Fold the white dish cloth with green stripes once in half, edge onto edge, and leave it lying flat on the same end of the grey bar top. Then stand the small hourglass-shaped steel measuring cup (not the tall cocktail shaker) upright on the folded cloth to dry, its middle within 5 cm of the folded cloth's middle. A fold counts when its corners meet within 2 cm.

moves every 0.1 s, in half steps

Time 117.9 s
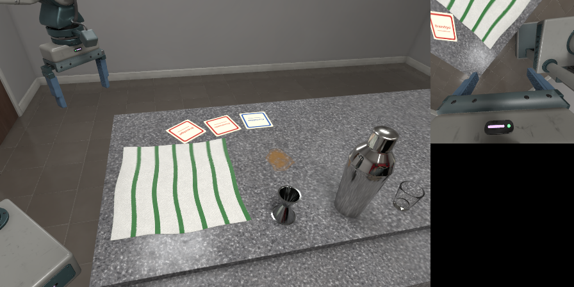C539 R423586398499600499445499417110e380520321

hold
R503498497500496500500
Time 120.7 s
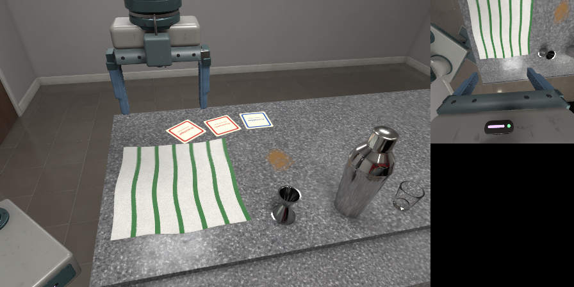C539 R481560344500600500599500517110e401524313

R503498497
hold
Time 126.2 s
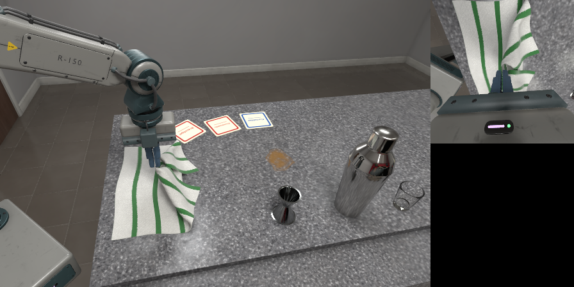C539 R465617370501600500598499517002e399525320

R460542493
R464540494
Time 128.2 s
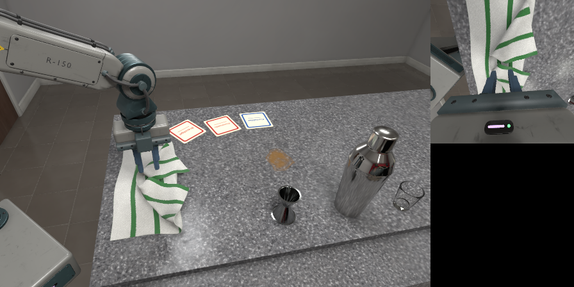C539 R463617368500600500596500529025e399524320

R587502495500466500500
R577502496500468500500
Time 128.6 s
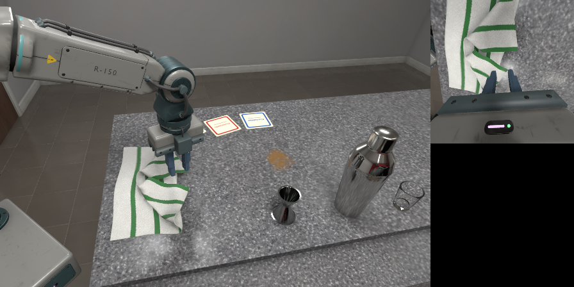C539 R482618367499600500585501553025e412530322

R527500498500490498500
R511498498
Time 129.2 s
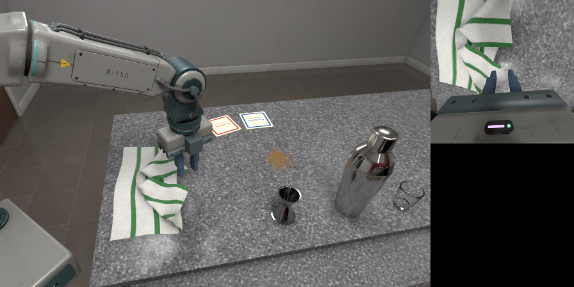C539 R486618367500600500582500557025e414532322

R498510498500502500500
R498520498498504502500
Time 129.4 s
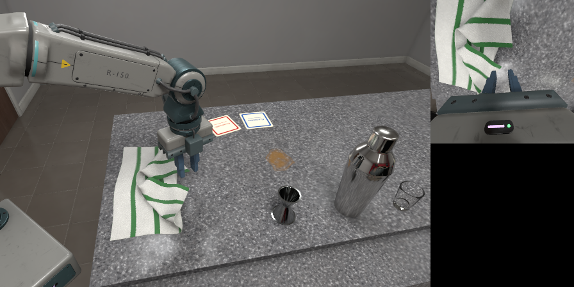C539 R486619367500600500583500556025e414532322

R499536494498510502500
R499548494499514504500
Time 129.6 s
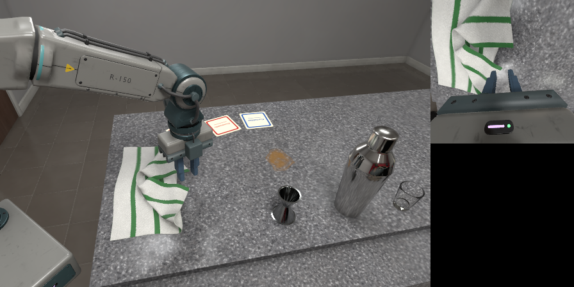C539 R486623366499600499584501554025e416533323

R497544493500512502500
R499536496500506502500
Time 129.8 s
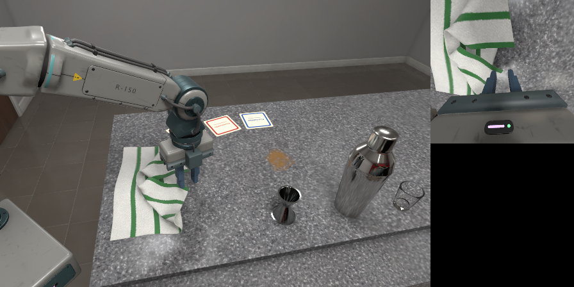C539 R486628365498600499587502549025e417534323

R498526498500502500500
R500520498500502500491
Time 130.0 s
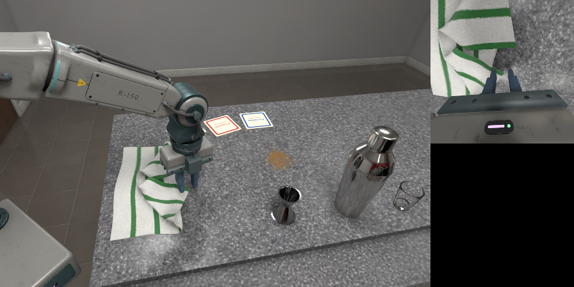C539 R485631365498600499587502549025e418534323

R497512497
R493506496500500500489e492498507
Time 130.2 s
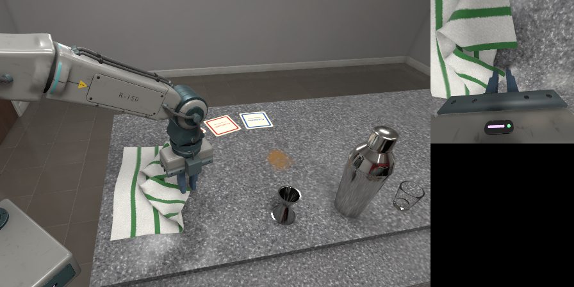C539 R485631365498600499588502548016e418535323

R491506496
R491506496500500500495
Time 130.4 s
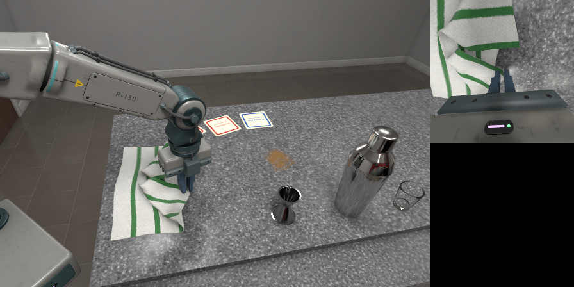C539 R484631365498600499588502548008e417534324

R489506494
R491506494
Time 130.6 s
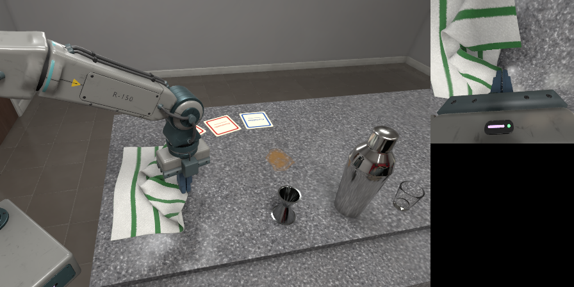C539 R483631364498600499588502548002e416533324

R493506496
hold
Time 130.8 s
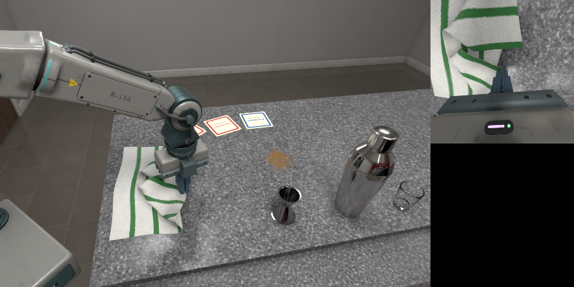C539 R483631364498600499588502548002e416533323

hold
hold
R493498494500496500500
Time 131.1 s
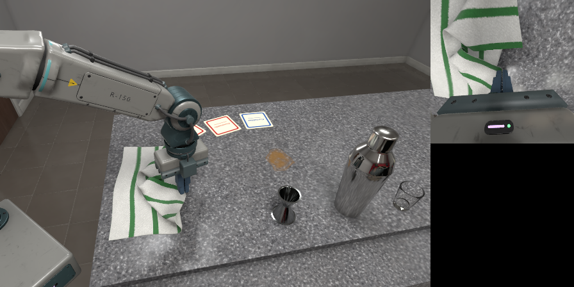C539 R483631364498600499588502548002e416533323

R487488487500494500500
R475466476500490500500
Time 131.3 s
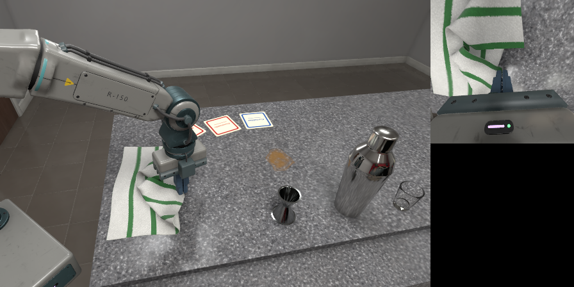C539 R482631363498600499587502550002e414532322

R463446465500486498500
R449440452501482496500
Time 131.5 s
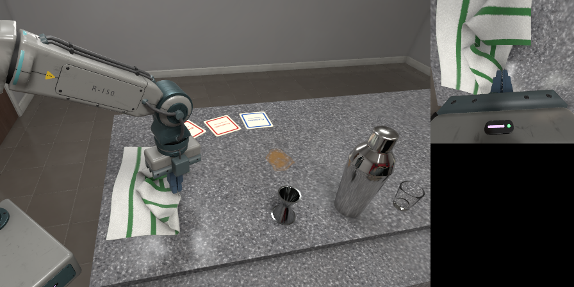C539 R478625359499600499584501554002e409528319

R437448443500476498500
R432470438500470500500
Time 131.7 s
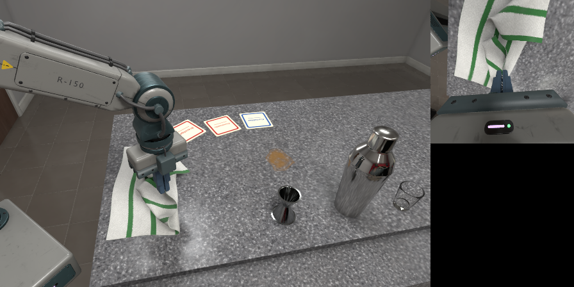C539 R471619353500600500579500562002e400524315

R430494438500466500500
R433512440500468500500
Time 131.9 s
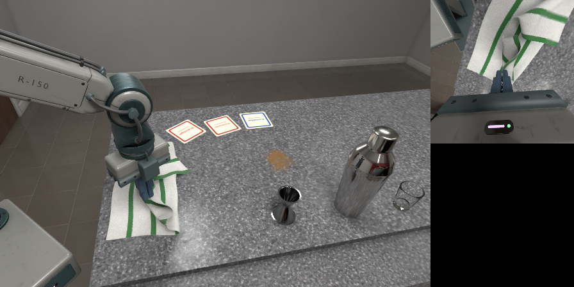C539 R463618346500600500570500571002e391521311

R442518448500472500500
R459516464500480502500
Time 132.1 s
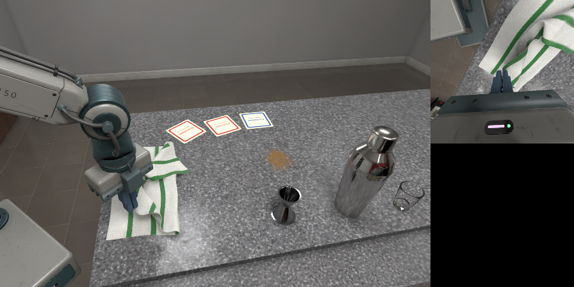C539 R457620340501600500562499578002e385519309

R476510478500488502500
R490506490500494500500
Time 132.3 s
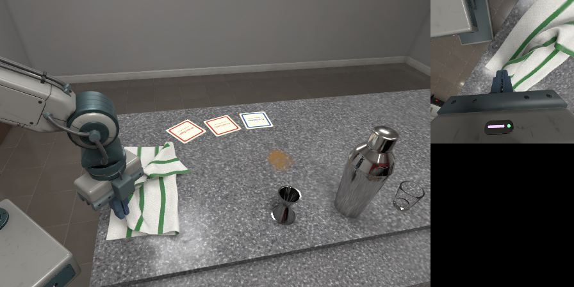C539 R454621338500600500558500581002e382519308

hold
hold
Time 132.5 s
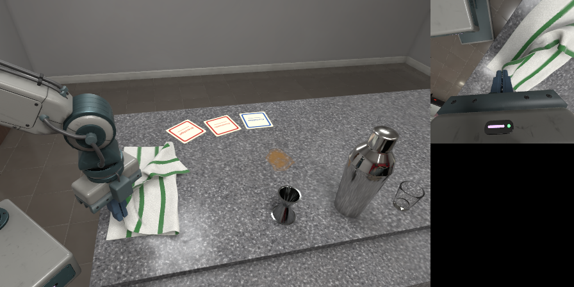C539 R453621337500600501558499582002e382519308

hold
R495506495
